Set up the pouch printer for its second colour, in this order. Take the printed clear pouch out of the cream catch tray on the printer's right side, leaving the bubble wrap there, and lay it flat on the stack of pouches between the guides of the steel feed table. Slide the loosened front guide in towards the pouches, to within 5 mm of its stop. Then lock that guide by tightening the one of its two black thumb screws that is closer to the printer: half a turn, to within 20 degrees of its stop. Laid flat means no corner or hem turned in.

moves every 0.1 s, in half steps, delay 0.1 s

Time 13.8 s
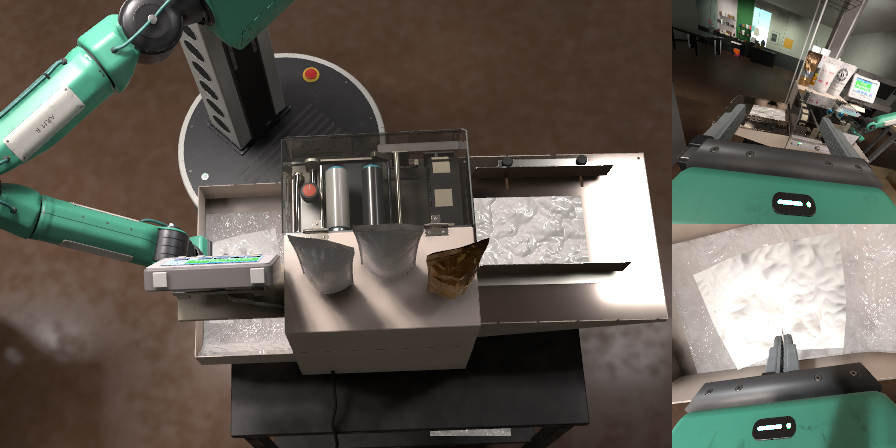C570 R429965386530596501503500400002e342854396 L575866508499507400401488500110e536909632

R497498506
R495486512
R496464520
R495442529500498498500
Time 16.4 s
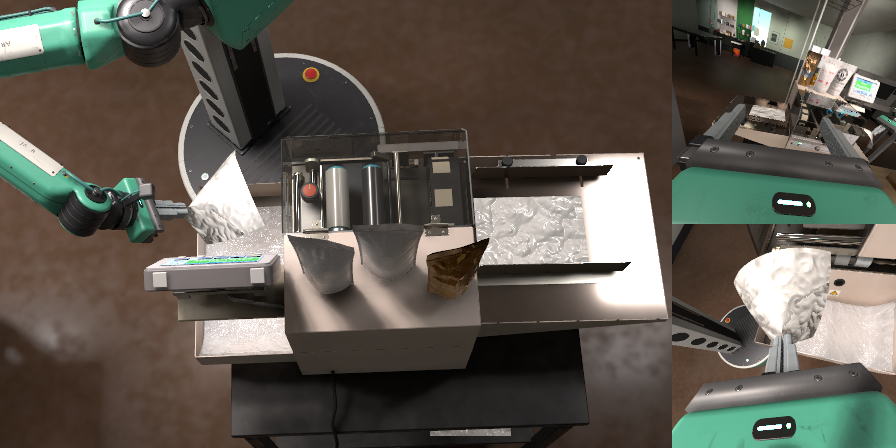C570 R418918407562574526538500408002e316841444 L575865508499507400401488500110e536909632

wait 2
R500496502 L498496502
R500488502e500490500 L498488502e500488500
R500476500e500478500 L500476500e500476500
R498466500e500466500 L500466500e498466498
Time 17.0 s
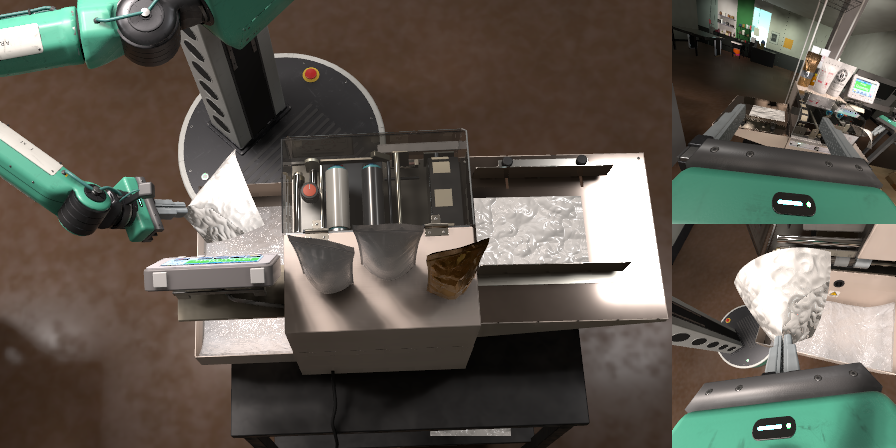C570 R418916407562574526538500408002e316841444 L575864508499507400401488500110e536908632

R498458500e500458500 L500458502e498460500
R500450502e500454502 L498450502e504454502
R500448502e498456504 L498448502e508454501
R500452502e498460504 L500452500e506456499
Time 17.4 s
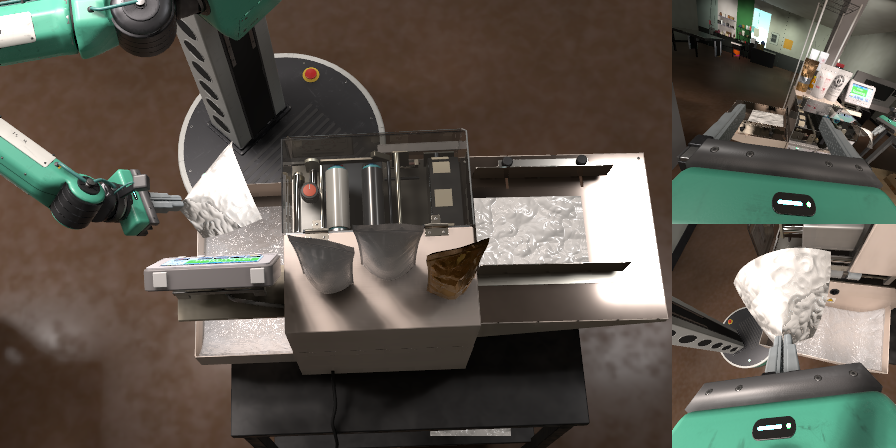C570 R418907407562574526538500408002e316832444 L575854508499507400401489500110e537900632

R500458502e500460502 L500456500e500458500
R500458500e500458500 L498458502e498458500
R498460500e500458500 L498460502e498462500
R498462500e500460500 L500462502e498462500
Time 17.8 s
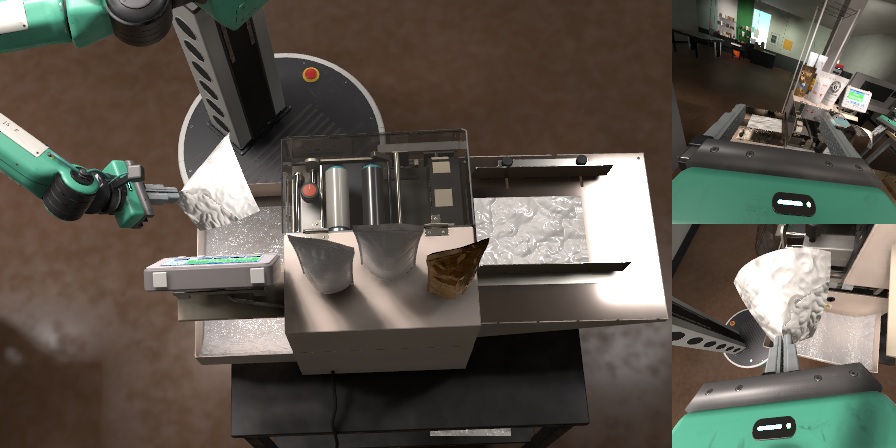C570 R418897407562574526538500408002e316823445 L575845508499507400401489500110e537890632

R500460502e500460500 L500460500e500460500
R500458502e500460500 L498460500e498460500
R500458500e500458500 L498458502e500458500
R498460500e500460500 L500460502e500462500
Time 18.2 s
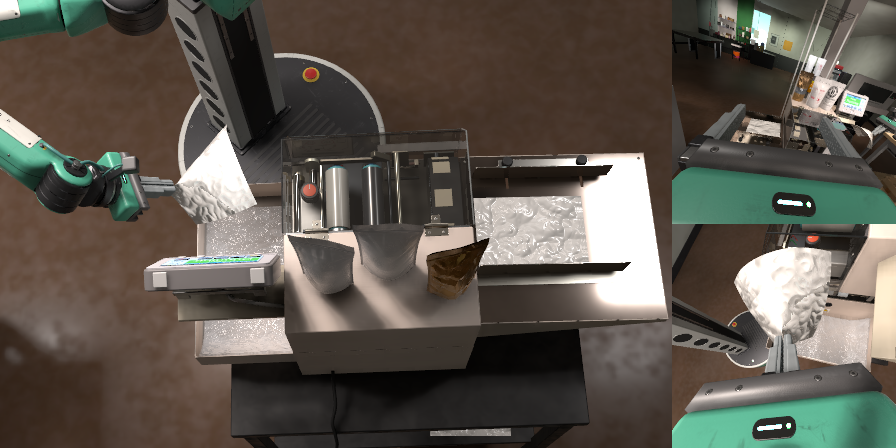C570 R418889407562574526538500408002e316815445 L575836508499507400401488500110e537882632

R498462502e500462500 L500460502e500462498
R500460502e500460500 L500460500e498460498
R500456500e500456500 L498456500e498456500
R500454500e500456500 L498454502e500456500
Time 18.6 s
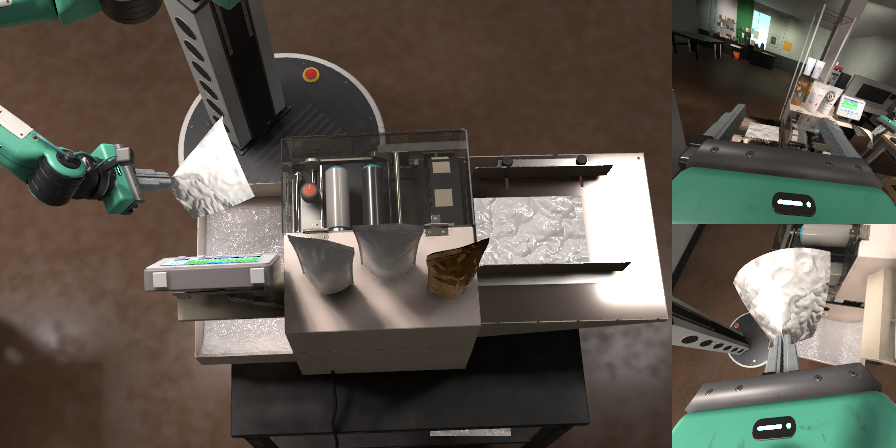C570 R418880407562574526538500408002e316806445 L575828508499507400401488500110e537873632

R498456502e500456502 L498456502e500458500
R498458502e500458500 L500460502e500460500
R500458502e500460500 L500458502e500460500
R500460500e500460500 L500458500e500460500
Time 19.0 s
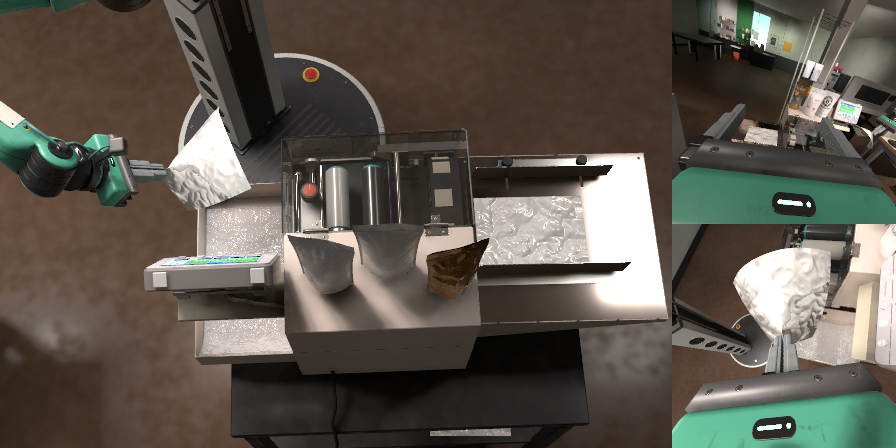C570 R418871407562574526538500408002e316797445 L575819508499507400401488500110e537864632

R500464500e500460496 L498464500e496462500
R500474500e501464494 L498474502e490468501
R498486502e500478496 L498486502e492482501
R498494502
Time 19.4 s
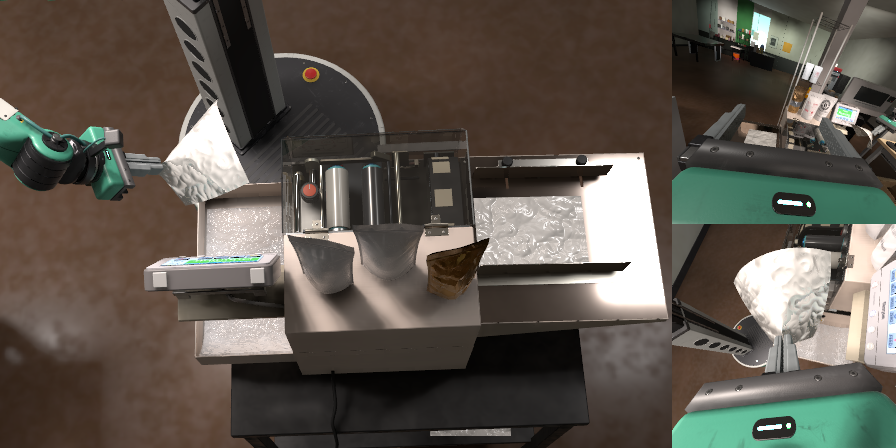C570 R418865407562574526538500408002e316789444 L575812508499507400401488500110e536856632

hold
hold
hold
R512496503500498498500
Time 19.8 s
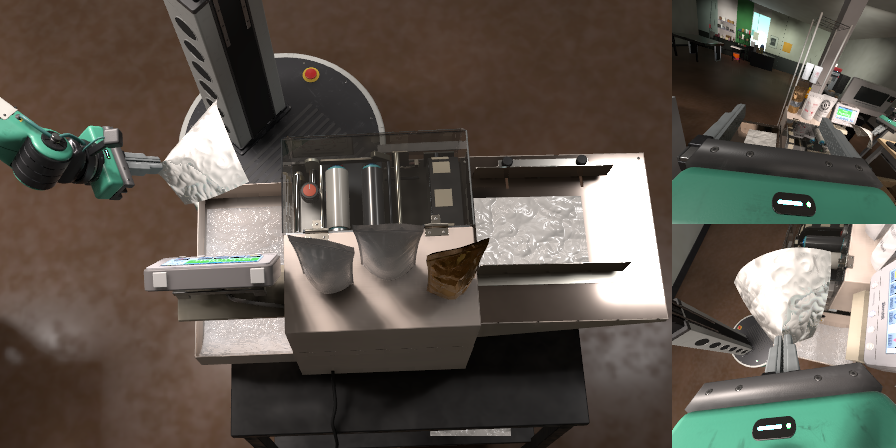C570 R418865407562574526538500408002e316788444 L575812508499507400401488500110e536855632

R529494507501496494500
R551492511503496490500 L500498500
R572490516507494487500
R594486522509490483500
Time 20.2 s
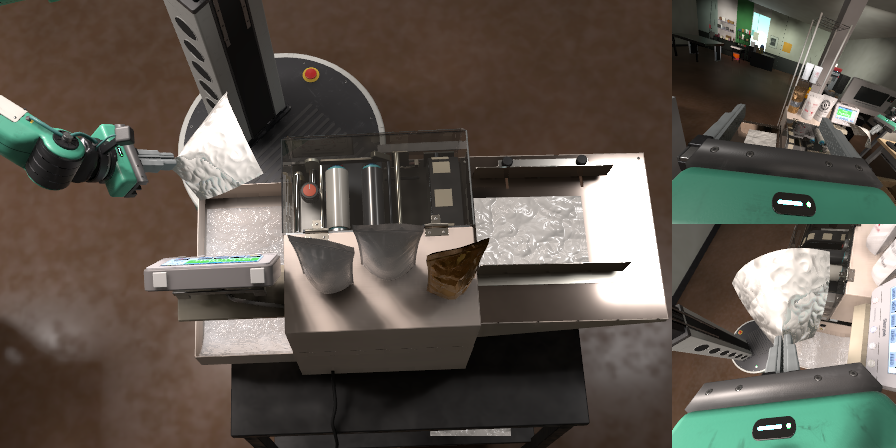C570 R426864409565571528540500409002e317789439 L575812508499507400401489500110e536855632

R609482524508490481500
R610482522507492483500
R610482520507494485500
R612482516503496490500
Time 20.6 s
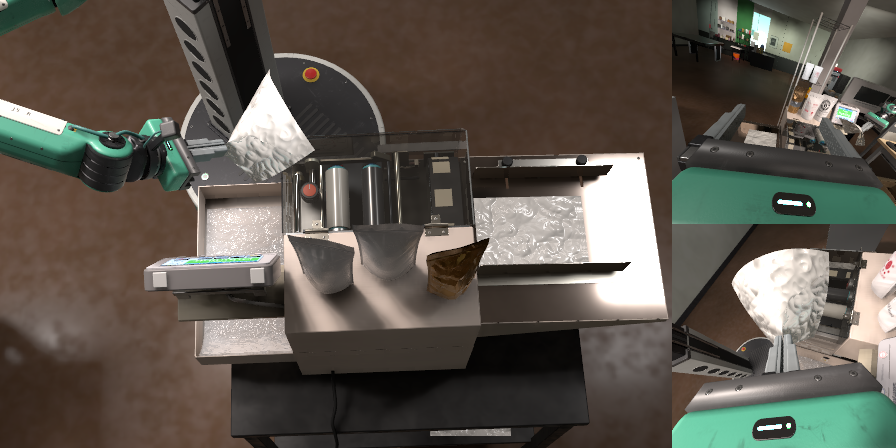C570 R449860413570561537547500412002e325795419 L575812508499507400401488500110e536855632

R611482510501500494500
R611482506500504500500
R611484502496508502500
R610484500496508504500
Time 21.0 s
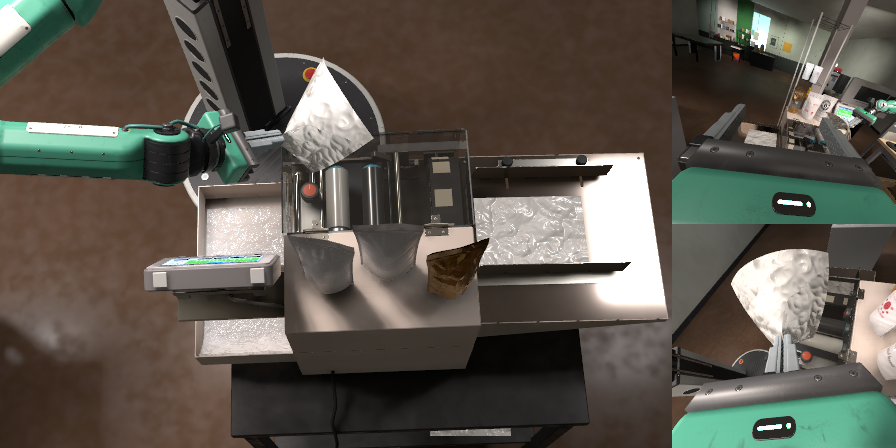C570 R473857415571559538546501411002e341800396 L575812508499507400401488500110e536855632

R610482500496508504500e615516415
R610482500496508504500
R610482500496508504500
R609484502496508504500
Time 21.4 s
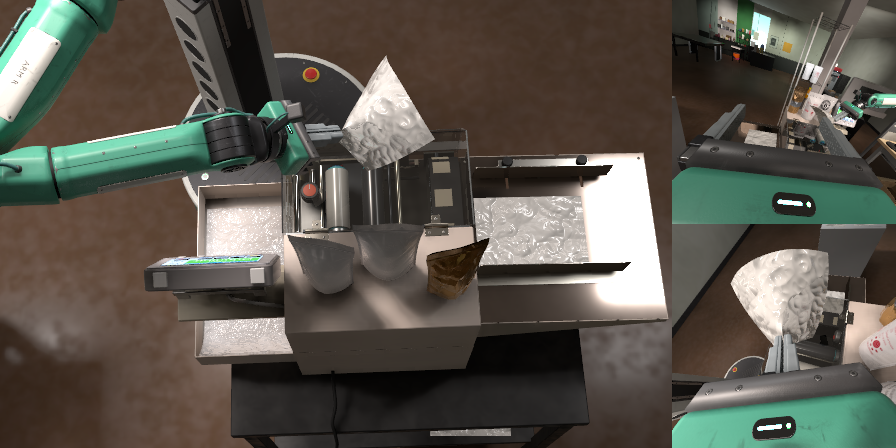C570 R497854415571562533542500409002e365804378 L575812508499507400401488500110e536855632

R608484500496510504500
R604486501496512504500
R597486503496514504500e614494476
R583488507498520502500e601494485
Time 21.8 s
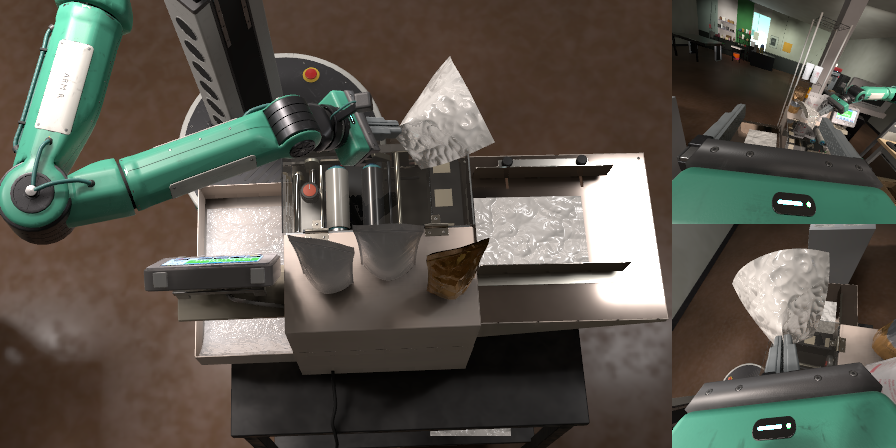C570 R520851415571566527535500406002e392805369 L576812508499507400401488500110e536855632

R571492510498528500500e590506492
R557498511500534500500
R549500514500538500500
R545500514500540498500
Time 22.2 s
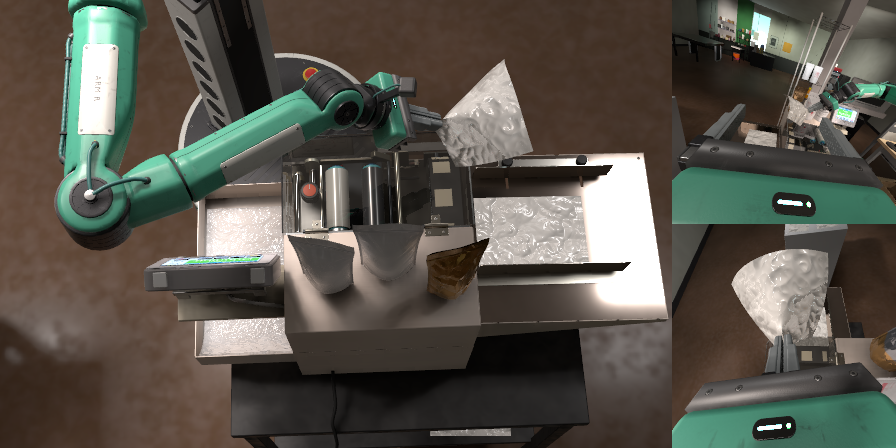C570 R535850417573567511515500401002e412806367 L576812508499507400401488500110e536856632

R545498514500540498500
R545498514500540498500
R543500514500540498500e592520520
R541502514500540498500
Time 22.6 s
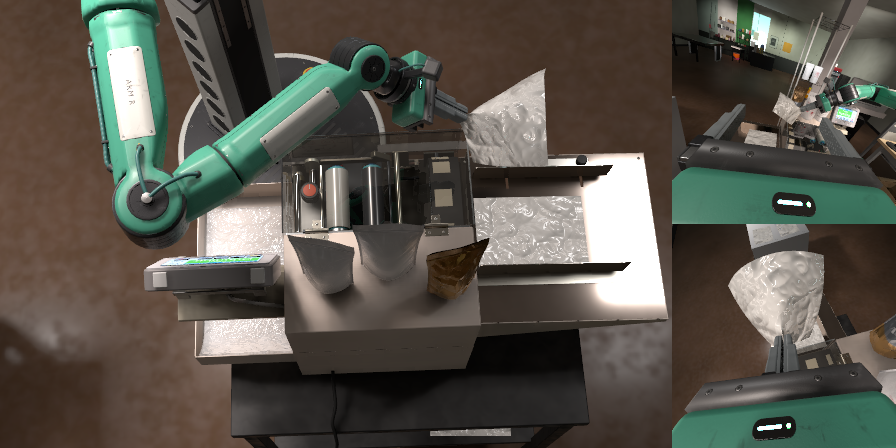C570 R546851420574567490486499401002e430813369 L576812508499507400401488500110e536856632

R542500516500540498500
R542500516500540498500
R541500514498540498500
R539500515498540498500e590508544
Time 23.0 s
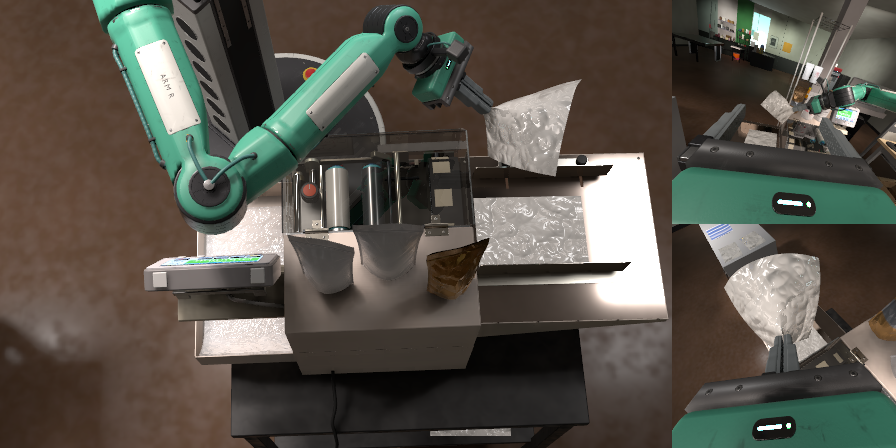C570 R555851424568566468458500409002e450817375 L576812508499507400401488500110e536856632

R540500517500540498500e589504548
R537502515500538500500
R537508513502538500500e579494553
R539518505504538502500e573472550
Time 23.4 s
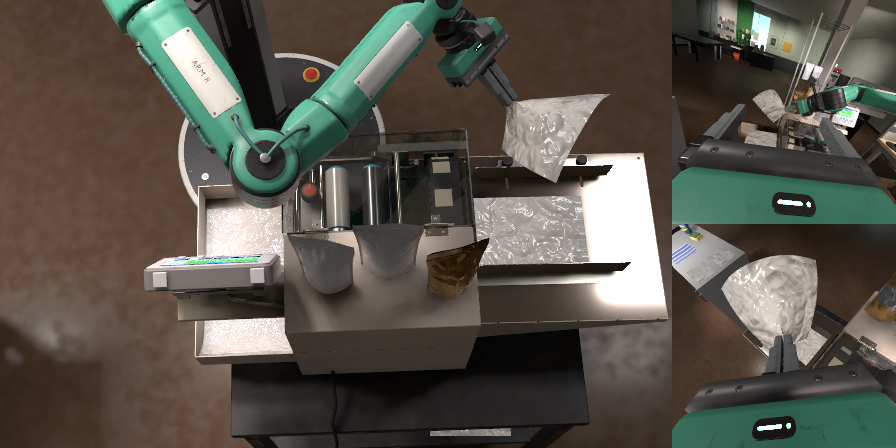C570 R565852427556566450434499425002e468818385 L576812508499507400401488500110e536856632

R538532497506536503500e567470550
R537548485511536507500e552492546
R536564475515534509500e540526545
R534574471517532509500
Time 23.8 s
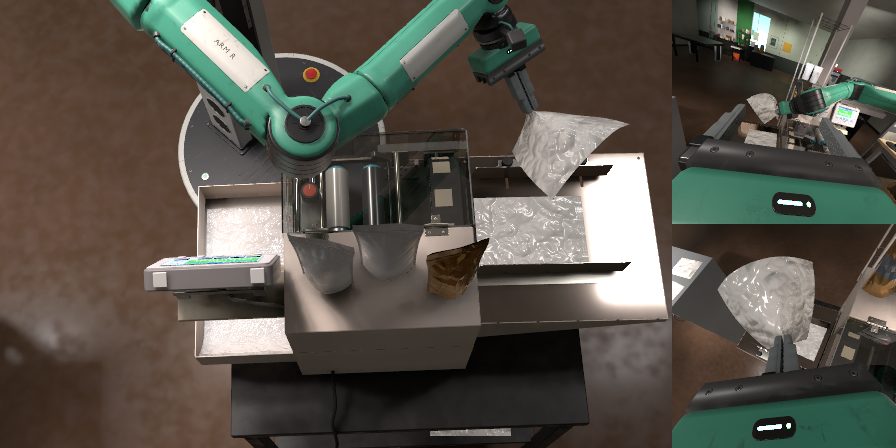C570 R574861425538571441416500446002e482814396 L576812508499507400401488500110e536855632

R528582471517532509500
R522588474519532508500
R514594479521532506500
R505600484520532504500
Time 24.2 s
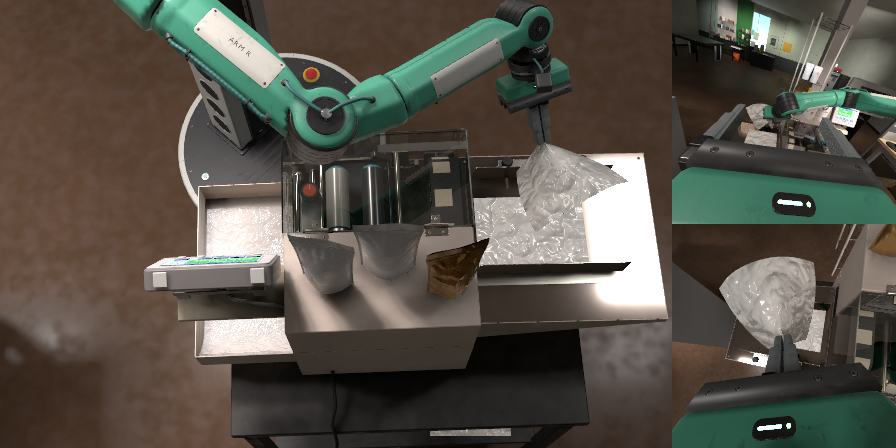C570 R580879419519581445405500468002e488824405 L576812508499507400401488500110e536855632

R499604486520532502500
R495596488518528502500
R495580490514524503500
R495556494510518501500
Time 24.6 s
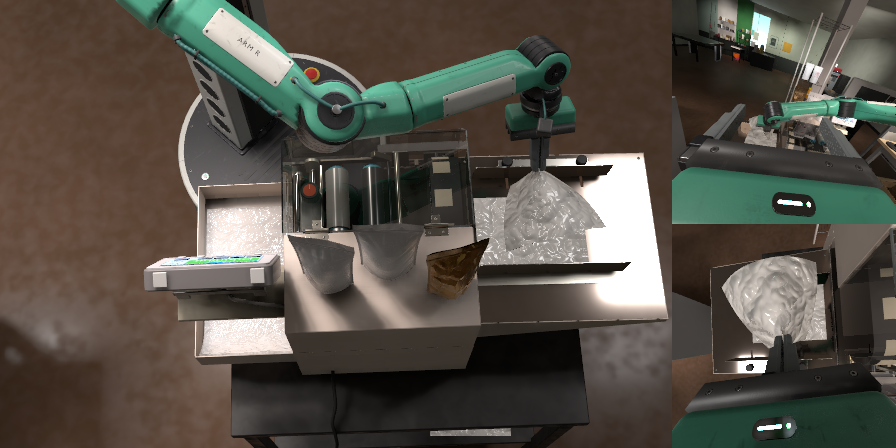C570 R581901416504589454401500490002e490835414 L576812508499507400401488500110e536855632

R496536498508510499500
R496514500504504500500
hold
hold
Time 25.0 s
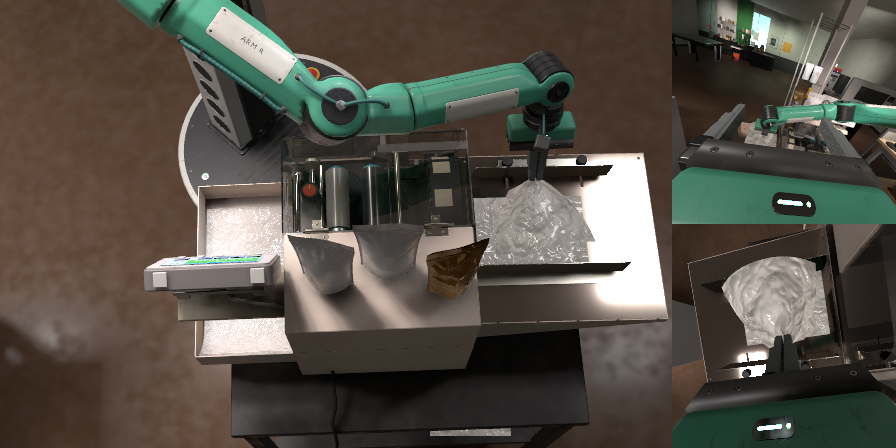C570 R581908416501591458400499497002e491839418 L576812508499507400401488500110e536855632

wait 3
R496496498
hold
R496496498
hold
hold
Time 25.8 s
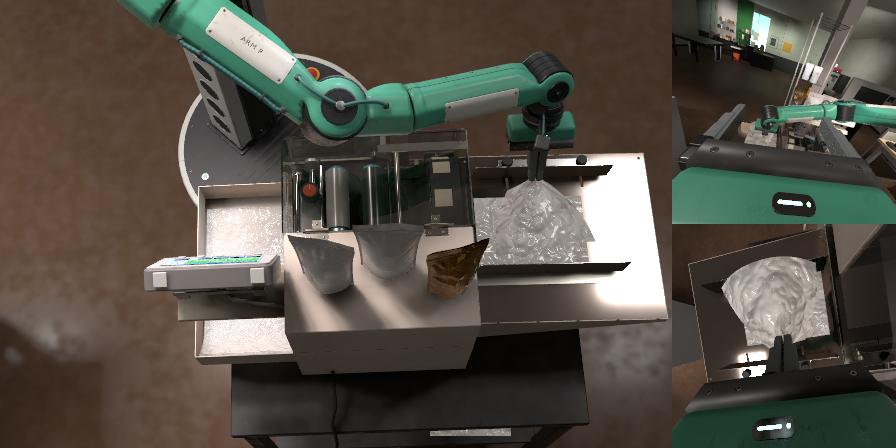C570 R581907416501591458400499497002e491839418 L576812508499507400401488500110e536855632

R498504500500502500500
R498512498500506500500
R498522496500508500500
R499530494500510500500
R499536494500510500500
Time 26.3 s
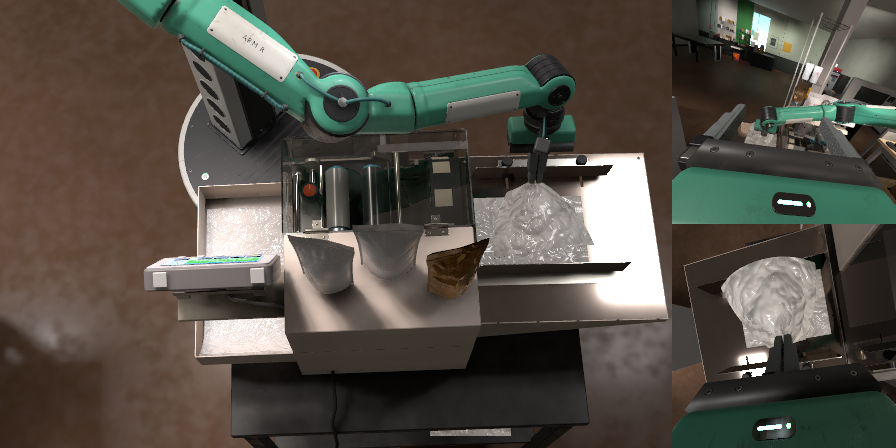C570 R581910415499591458400499500002e492840420 L576812508499507400401488500110e536855632

R499536494500508498500
R498532496
R496526496
R496518498502500500500
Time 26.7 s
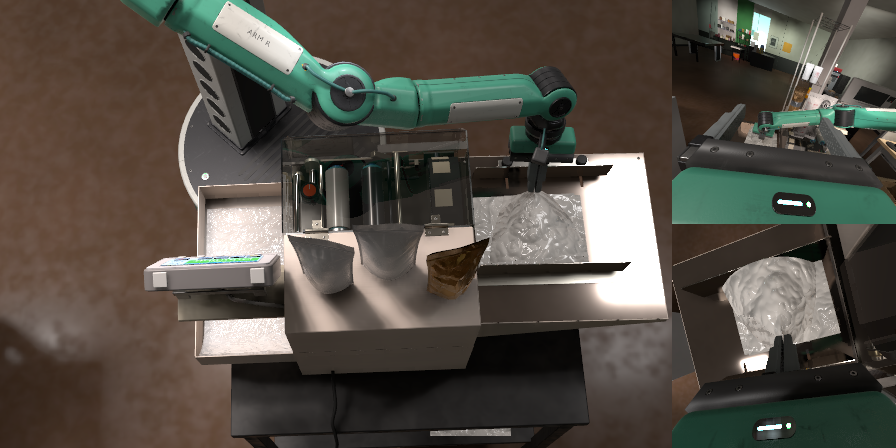C570 R581918414497591458400500506002e494842426 L576812508499507400401488500110e536855632

R496512500
hold
R496500500
hold
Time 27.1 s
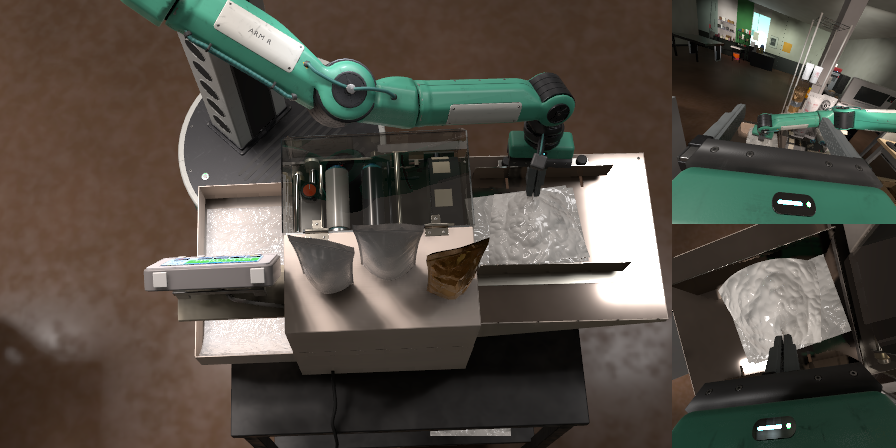C570 R581922414497591459400499506002e494843428 L576812508499507400401488500110e536855632

hold
hold
R496504500500500500508
R494512501502498500500
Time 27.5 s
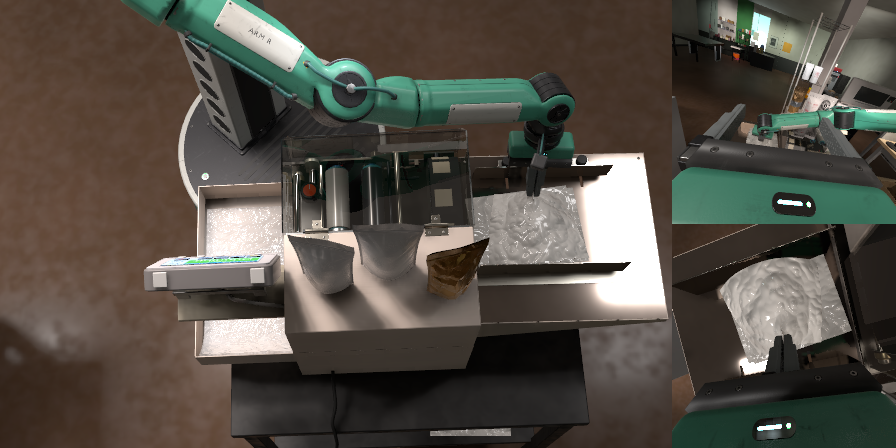C570 R581922414497591459400499506002e494843428 L576812508499507400401488500110e536855632

R494522501
R494530499504498500514
R496534500504496500500
R496534500504496500528
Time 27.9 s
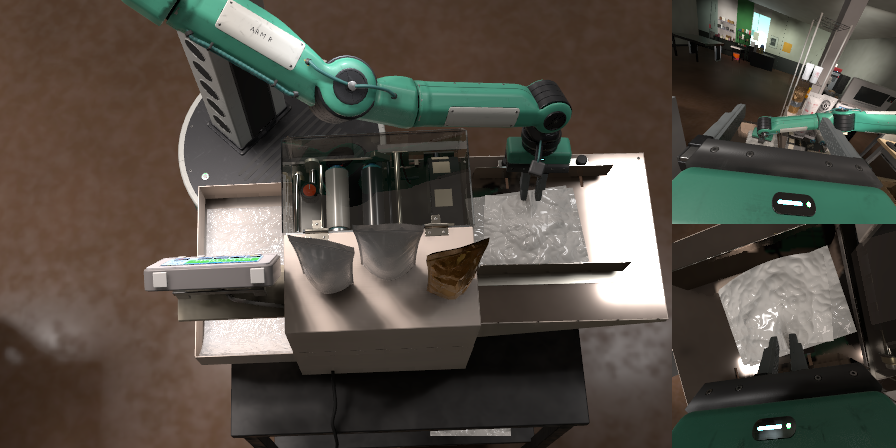C570 R581928414497592461400499504016e494845430 L576812508499507400401488500110e536855632

R494526501
R494514499502498498500
R496496500
R496480500502500500500
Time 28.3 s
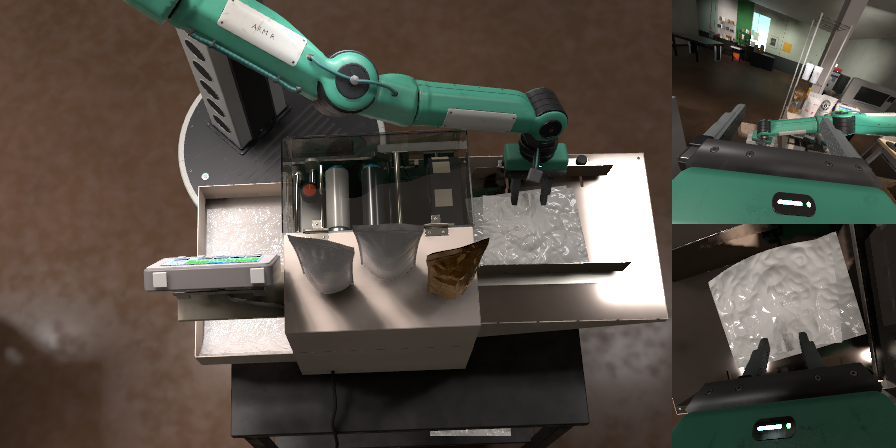C570 R581933414499593462400500502044e495847434 L576812508499507400401488500110e536855632

R496460502
R494446503504500500500
R494438503
R494440503504500500500
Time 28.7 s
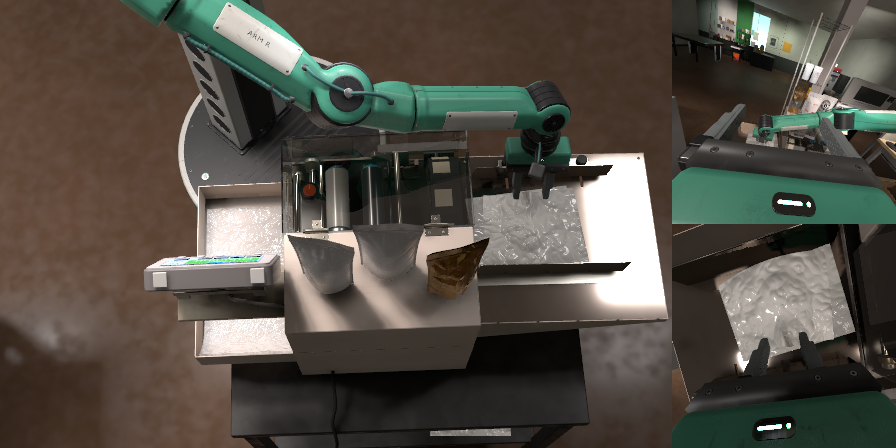C570 R581924414499593464400500502044e493845427 L576812508499507400401488500110e536855632

R494454503
R496470502
R496484500
hold
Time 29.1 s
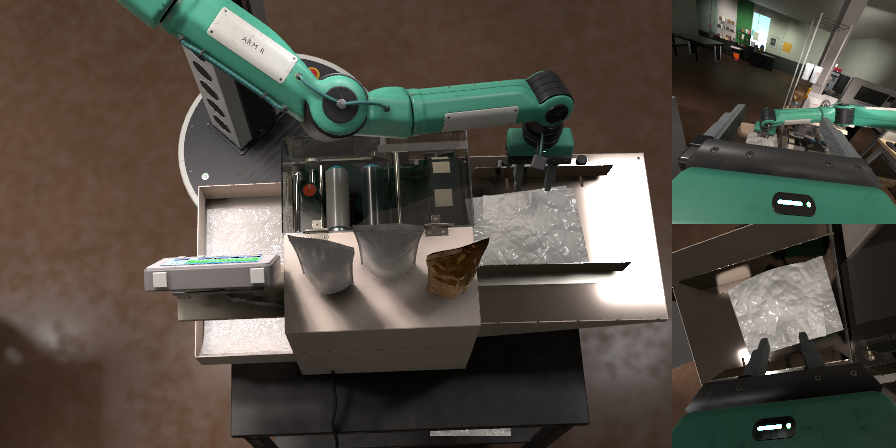C570 R581916415499594465400500502044e491842421 L576812508499507400401488500110e536855632

hold
hold
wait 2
R498508500e505512510 L496508500e504510498
R498524500e505526510 L496524500e504526498
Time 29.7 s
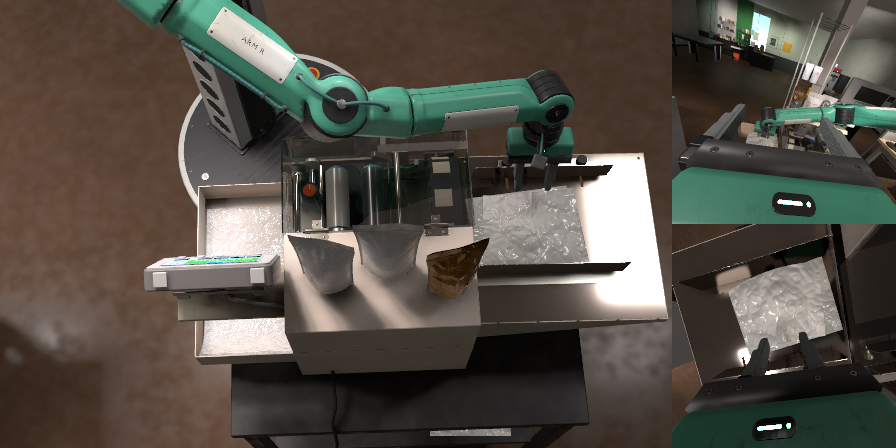C570 R581916414499594465400500502044e491842421 L576812508499507400401488500110e536855632

R496536500e505538506 L496534500e504538500
R498532500e504536504 L496532500e504536500
R496522500e502526504 L496522500e504524500
hold
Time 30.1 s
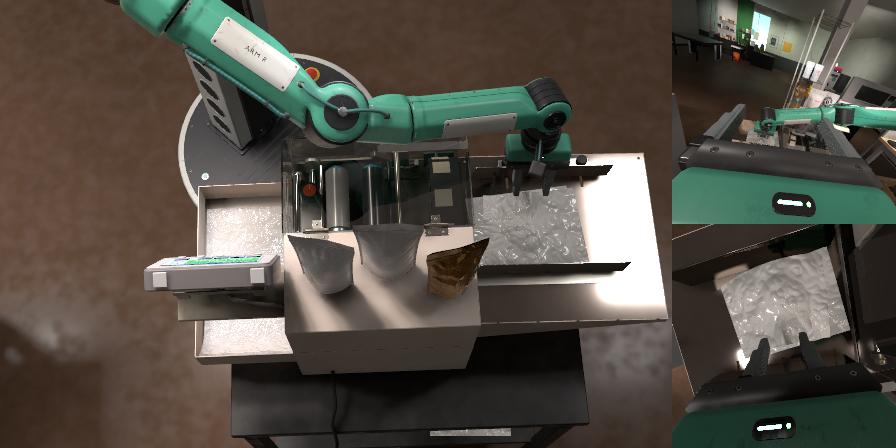C570 R581923415499594465400499502044e491849421 L576819508499507400401488500110e536862632

hold
hold
hold
R498498500
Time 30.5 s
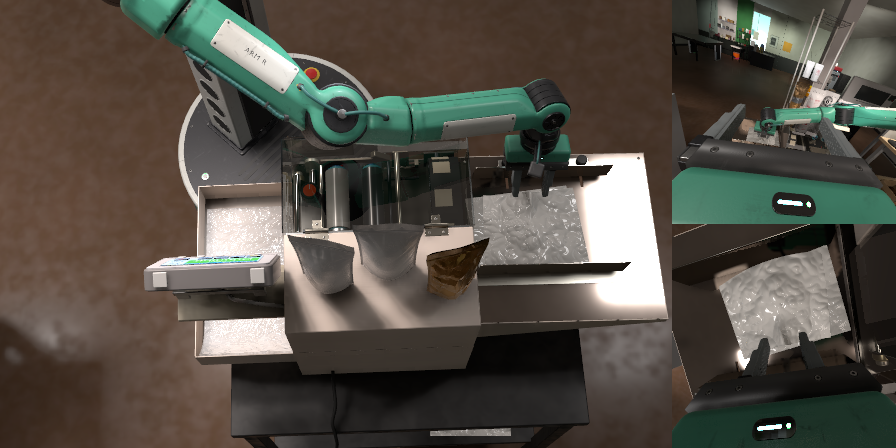C570 R580924415499594465400500502044e491850421 L575820508499507400401488500110e536863632

R498500500502500500500
R498502500504496502500
R498508500506492503500
R500514502511488507500
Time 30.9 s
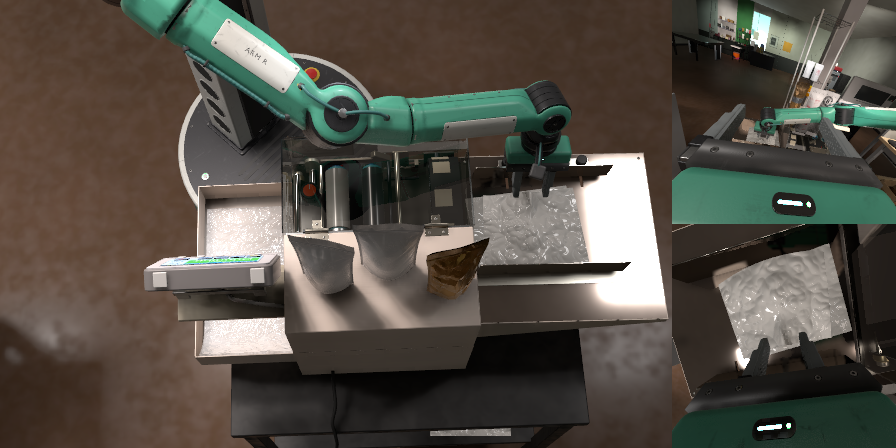C570 R581924415499594467400499500044e491850421 L576820508499507400401488500110e536863632

R502522500515484507500
R502526500513484507500
R500528500510488505500
R500526502506494503500
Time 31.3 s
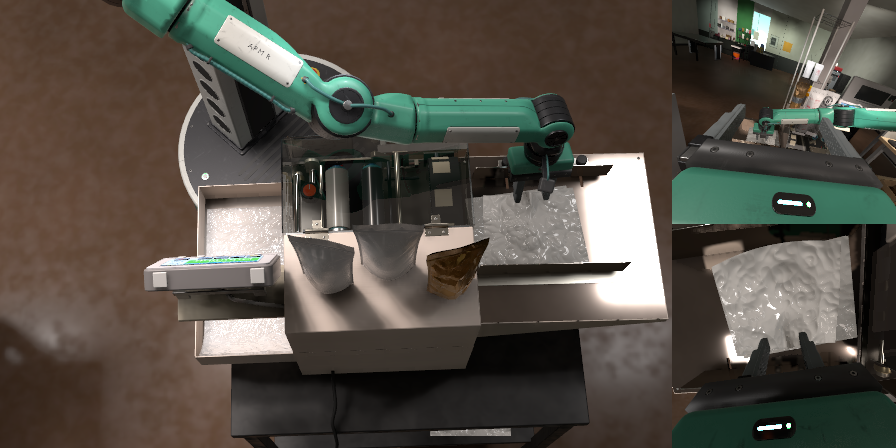C570 R582930415497597476401494489044e493850425 L576820508499507400401488500110e536863632

R498522500
R496514502500498500500
R496508500
hold
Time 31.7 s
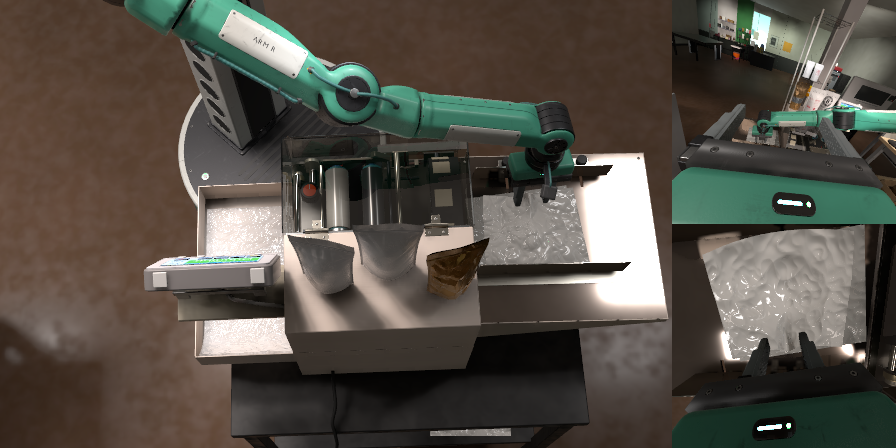C570 R582934415496597478401493487044e496851431 L576820508499507400401488500110e536863632

hold
hold
R496498500
R496502500
hold
